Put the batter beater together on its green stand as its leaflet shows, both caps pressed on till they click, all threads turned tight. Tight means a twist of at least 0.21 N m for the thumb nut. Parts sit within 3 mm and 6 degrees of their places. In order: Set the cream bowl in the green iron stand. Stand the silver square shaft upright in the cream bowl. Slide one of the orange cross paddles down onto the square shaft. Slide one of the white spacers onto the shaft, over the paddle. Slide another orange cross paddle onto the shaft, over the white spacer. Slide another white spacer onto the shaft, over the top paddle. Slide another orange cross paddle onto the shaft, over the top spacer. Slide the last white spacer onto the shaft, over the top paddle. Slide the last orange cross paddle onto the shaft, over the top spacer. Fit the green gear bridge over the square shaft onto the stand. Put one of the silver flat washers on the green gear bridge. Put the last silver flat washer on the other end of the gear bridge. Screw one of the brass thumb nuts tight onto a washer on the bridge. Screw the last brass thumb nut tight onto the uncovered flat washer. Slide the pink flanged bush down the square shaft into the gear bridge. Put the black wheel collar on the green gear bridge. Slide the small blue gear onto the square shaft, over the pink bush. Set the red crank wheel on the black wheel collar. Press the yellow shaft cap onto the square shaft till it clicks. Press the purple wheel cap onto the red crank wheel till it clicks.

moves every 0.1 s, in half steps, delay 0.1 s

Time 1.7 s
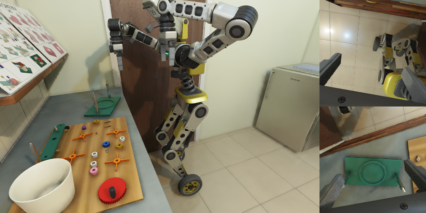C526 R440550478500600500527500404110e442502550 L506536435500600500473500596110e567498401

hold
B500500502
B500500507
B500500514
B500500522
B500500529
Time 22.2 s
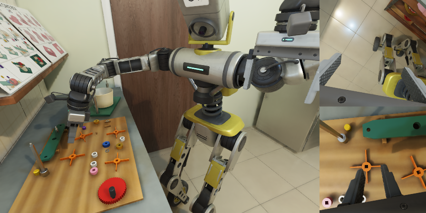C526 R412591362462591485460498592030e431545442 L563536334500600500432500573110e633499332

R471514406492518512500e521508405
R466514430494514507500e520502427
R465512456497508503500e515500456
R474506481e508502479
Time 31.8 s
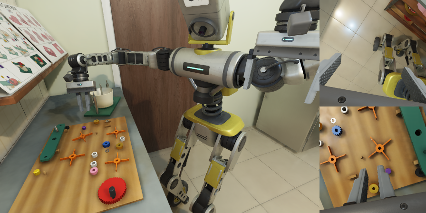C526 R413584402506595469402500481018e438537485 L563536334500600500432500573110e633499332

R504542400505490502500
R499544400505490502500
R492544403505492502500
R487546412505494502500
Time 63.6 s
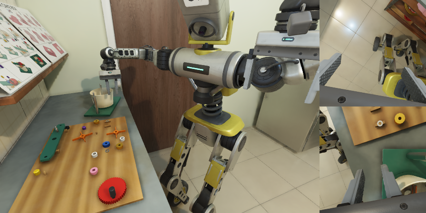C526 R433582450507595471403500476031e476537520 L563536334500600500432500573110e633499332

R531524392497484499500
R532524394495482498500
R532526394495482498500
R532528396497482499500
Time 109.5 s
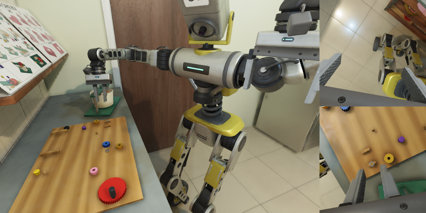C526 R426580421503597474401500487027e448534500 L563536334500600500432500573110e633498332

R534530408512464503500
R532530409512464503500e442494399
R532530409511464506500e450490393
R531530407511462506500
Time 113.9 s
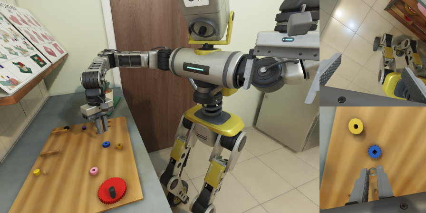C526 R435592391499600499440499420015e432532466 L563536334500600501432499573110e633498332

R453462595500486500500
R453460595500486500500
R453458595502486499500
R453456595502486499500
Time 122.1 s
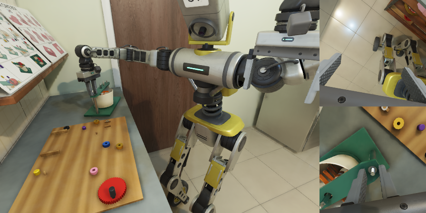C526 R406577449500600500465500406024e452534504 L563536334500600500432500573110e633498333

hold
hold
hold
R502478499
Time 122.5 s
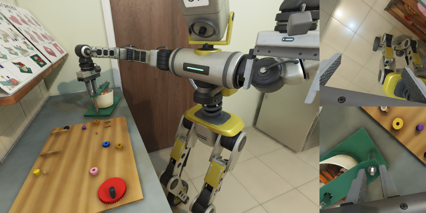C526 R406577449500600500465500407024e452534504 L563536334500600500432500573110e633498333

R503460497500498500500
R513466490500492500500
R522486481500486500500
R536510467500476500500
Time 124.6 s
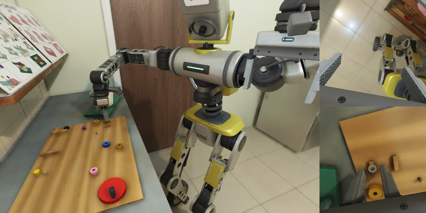C526 R427604426500600500530500404027e444536495 L563536334500600500432500573110e633498332

R500510500
hold
hold
R500500500500500500497
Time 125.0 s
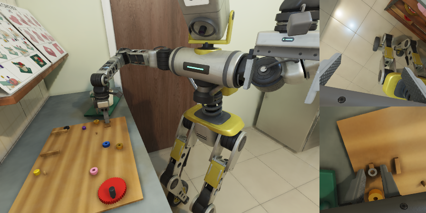C526 R427606426500600500530500404027e444536495 L563536334500600500432500573110e633498332

hold
R500500500500500500497
hold
R500500500500500500497
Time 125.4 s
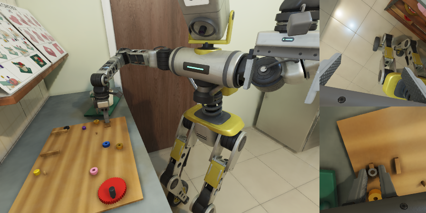C526 R427606426500600500530500404021e444536495 L563536334500600500432500573110e633498332

hold
R500500500500500500497
hold
R500500500500500500497
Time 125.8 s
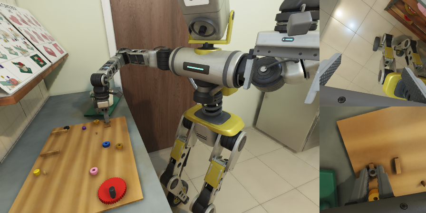C526 R427606426500600500530500404015e444536495 L563536334500600500432500573110e633498332

hold
R500500500500500500497
R500500500500500500497
hold
R500500500500500500497
hold
R500496500
R500478504
R497458512500502500500
R492444532501508502500
R489440555500512500500
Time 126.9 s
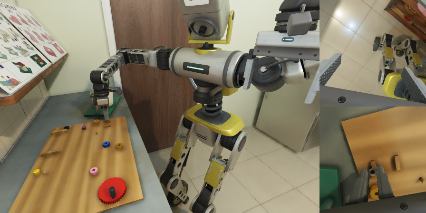C526 R427600428500600500528500404015e447535498 L563536334500600500432500573110e633498332

R485440575500514500500
R484444586500516500500e556506556
R482446591500518500500e559512548
R478448593502518499500e556514543
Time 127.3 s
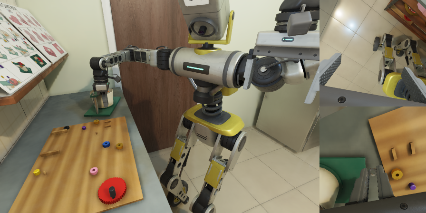C526 R424588444499600499517500402015e459536510 L563536334500600501432500573110e633499333

R476450594502518499500e549512535
R478454593502516499500e543512529
R477456596500516500500
R475460596500518500500
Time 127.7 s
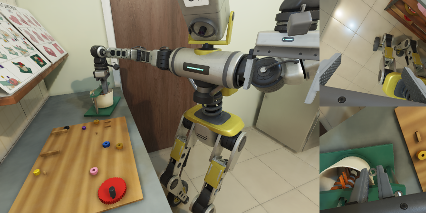C526 R419577465500600500505500400015e468538516 L563536334500600501432500573110e633498332

R473464597502518499500e530486517
R471468598502518499500e526468515 Le498498501
R470472601502518499500e525460511 Le501500502
R470480599500516500500e521462508
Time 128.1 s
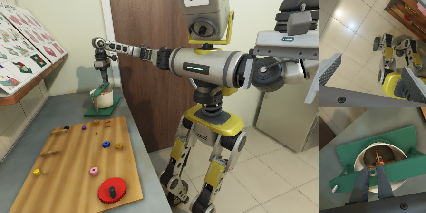C526 R413569486500600499491499400015e474533520 L563536334500600500432500573110e633498333

R473494587501514502500e515464504
R478508569501512502500
R485522546503508501497
R492530526502504499497
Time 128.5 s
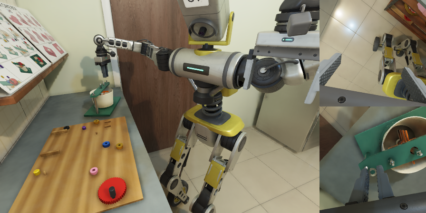C526 R408569503500600499481499402015e477529520 L563536334500600500432500573110e633498333

R496522511
R499508503
hold
hold
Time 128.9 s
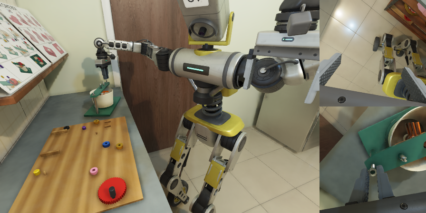C526 R407572505501600500481500402015e477529520 L563536334500600500432500573110e633498333

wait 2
R498506501
R497514499
R499518498
R500516500
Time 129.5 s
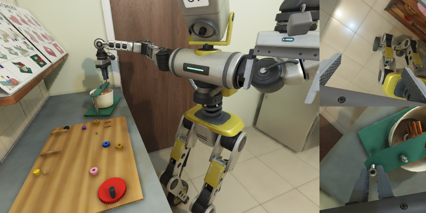C526 R407574505501600500481500402015e477529520 L563536334500600500432500573110e633498333

hold
R500502500500500500497
hold
hold
hold
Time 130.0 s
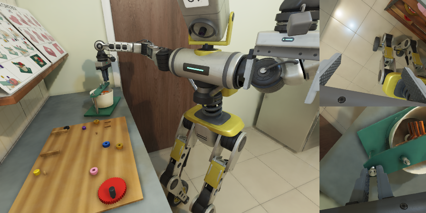C526 R407576505501600500481500402014e477529520 L563536334500600500432500573110e633498333

hold
R500506500
R500512500
R500516500
R500514500
R500508500
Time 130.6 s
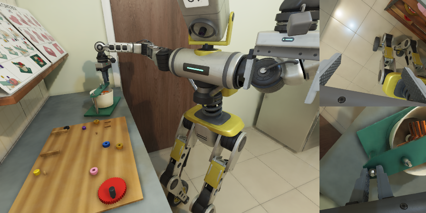C526 R407578505501600500481500402014e477529520 L563536334500600500432500573110e633498333

hold
hold
R500502500500500500510
hold
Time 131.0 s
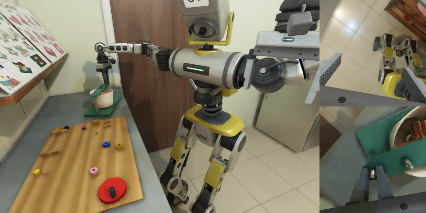C526 R407579505500600500481500402022e477529520 L563536334500600500432500573110e633498333

hold
hold
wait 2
R503478497
R508454488
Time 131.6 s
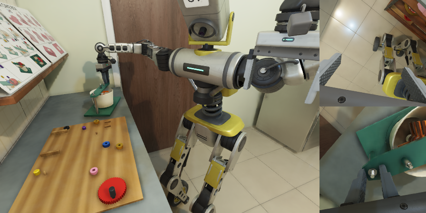C526 R407577505500600500481500402024e477529520 L563536334500600500432500573110e633498333

R518444468e505502502
R531450447e508496503
R538468424e507484501
R542486407
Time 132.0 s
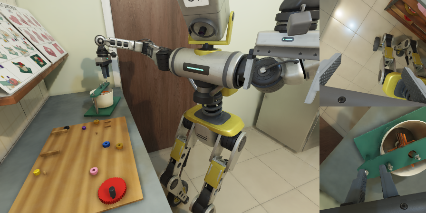C526 R413567494500600500481500402024e478527521 L563536334500600500432500573110e633498333

R540502399
R540512397498502501515
R539520395
R537522396
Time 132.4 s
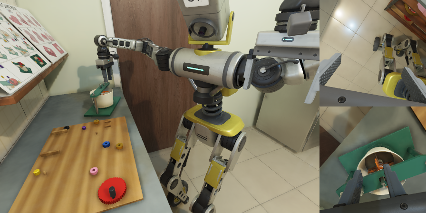C526 R422569472499600500480500402039e475526519 L563536334500600500432500573110e633498333

R535524397499500498500
R535526397
R535528397
R535528397
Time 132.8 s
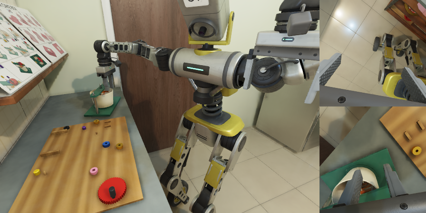C526 R430575447500600500480500402039e463529513 L563536334500600500432500573110e633498333

R536526399
R536526399
R535528397500502500500
R535528397e430532411
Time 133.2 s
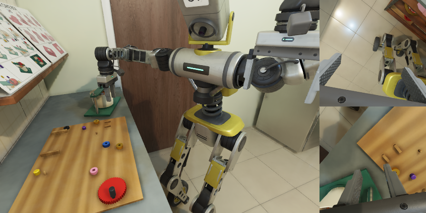C526 R437580428500600500479500402039e447537498 L563536334500600500432500573110e633498333

R535528397
R533526398
R536528399
R536528399
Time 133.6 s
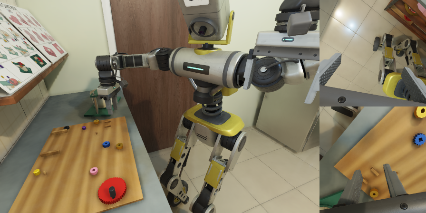C526 R444586406500600501479501402039e435543476 L563536334500600500432500573110e633498332

R536532399498502501500
R534534399
R533536407
R529540417
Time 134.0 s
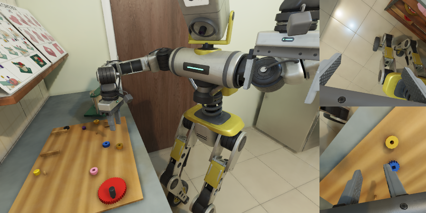C526 R452593385500600500478500402039e432550453 L563536334500600500432500573110e633498333

R520542443
R511540466
R504524485
hold
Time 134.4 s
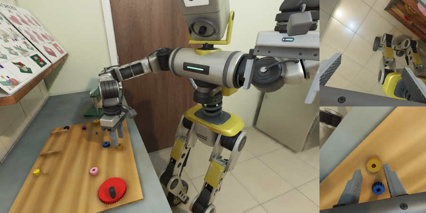C526 R455601376500600500478500402039e433554444 L563536334500600500432500573110e633498333

hold
hold
R500514500
R502526499
R502530499
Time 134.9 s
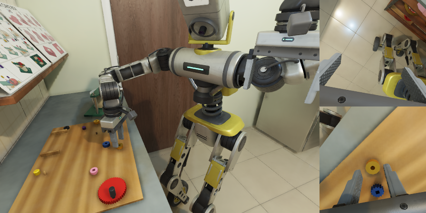C526 R455603376500600500478500402039e434556444 L563536334500600500432500573110e633498332

R500524500
R500514500
hold
hold
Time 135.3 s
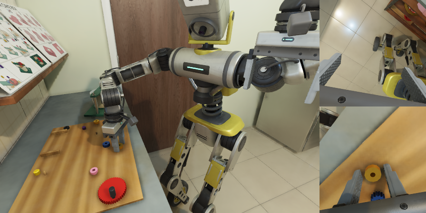C526 R455607376500600500478500402039e434557445 L563536334500600500432500573110e633498332

R500500500499500498461
hold
R500500500500500500500
hold
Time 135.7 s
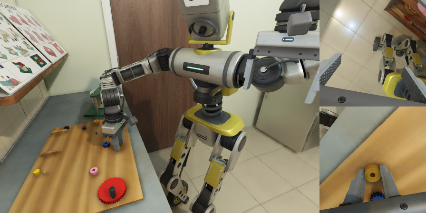C526 R455607376500600500478500402027e434557445 L563536334500600500432500573110e633498332

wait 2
R496480506
R489458516500498500500
R475450537500492500500
R461456559500486500500
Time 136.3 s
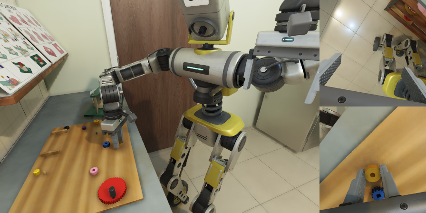C526 R453602378500600499479499402027e433554449 L563536334500600500432500573110e633498332

R448462576500482500500
R442464585502482499500
R440464590502480499500
R440462590500480500500
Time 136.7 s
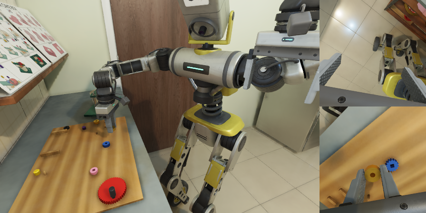C526 R442593395500600500492500400027e433547469 L563536334500600501432500573110e633498332

R441460590500480500500
R441460590500480500500
R441456588500480500500
R441454588502482499500
